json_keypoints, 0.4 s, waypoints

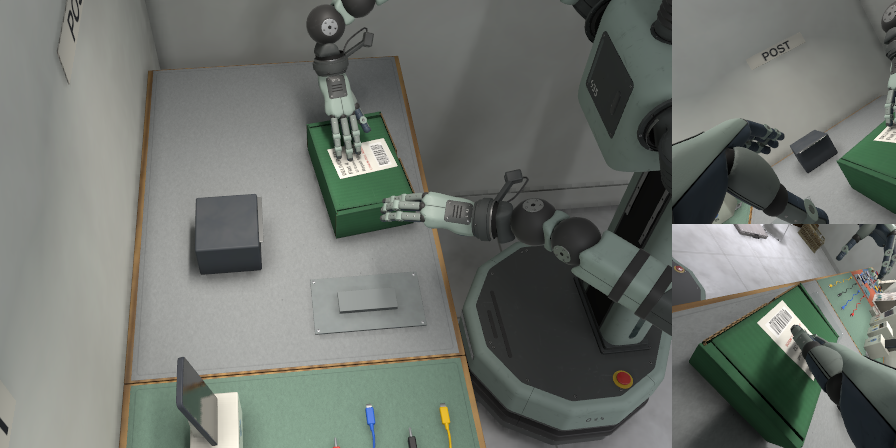R 576 -118 875, 2 -14 -99, -14 98 -14, 24, tips 47 87 62, 22 120 81, 5 126 88, -15 121 82. L 499 185 966, 46 -46 -76, -84 5 -54, 81, tips 13 10 103, 18 -89 104, 3 -90 105, -11 -90 102. Base. Camera 718 939 1935, -8 -61 -79, -99 12 1
{"right": {"points": [573.9, -101.3, 993.8, 579.3, -139.2, 878.1, 573.2, -96.6, 872.0], "thumb": [46.8, 87.3, 62.4], "index": [22.3, 120.5, 81.0], "middle": [4.9, 126.3, 88.2], "ring": [-15.3, 121.5, 81.8]}, "left": {"points": [443.5, 239.4, 1057.1, 456.4, 187.1, 938.6, 541.2, 182.5, 992.6], "thumb": [12.9, 10.2, 102.9], "index": [17.9, -89.2, 104.2], "middle": [3.2, -89.6, 105.2], "ring": [-10.6, -90.0, 102.1]}, "base": [0.0, 0.0, 0.000]}

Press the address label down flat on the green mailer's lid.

{"right": {"points": [535.6, -96.7, 998.8, 541.3, -138.4, 884.3, 534.6, -95.3, 876.8], "thumb": [47.9, 87.1, 62.8], "index": [22.4, 120.4, 81.1], "middle": [5.0, 128.0, 86.7], "ring": [-15.2, 121.4, 81.9]}, "left": {"points": [442.3, 240.4, 1057.6, 455.3, 188.1, 939.1, 540.1, 183.5, 993.2], "thumb": [12.9, 10.3, 102.9], "index": [18.0, -88.6, 104.4], "middle": [3.2, -89.7, 105.2], "ring": [-10.5, -89.4, 102.0]}, "base": [0.0, 0.1, 0.000]}
